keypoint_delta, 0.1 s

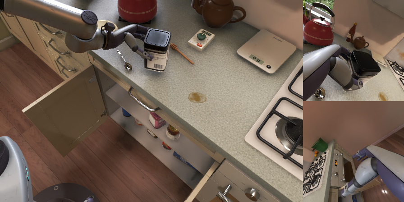R -89 484 18, 77 40 49, 39 31 -87, 106, tips 16 -12 136, 28 115 137, 5 116 138, -18 116 134. L 13 548 595, 84 50 -21, -24 -1 -97, 73, tips 16 -7 137, 27 -96 138, 6 -96 138, -16 -94 134. Camera 1571, 2 83 56, 100 -2 0

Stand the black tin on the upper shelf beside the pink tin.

R500500500i500500500r500500500 L489498489506498518496497490t502471497i499517499m500509499r500504500
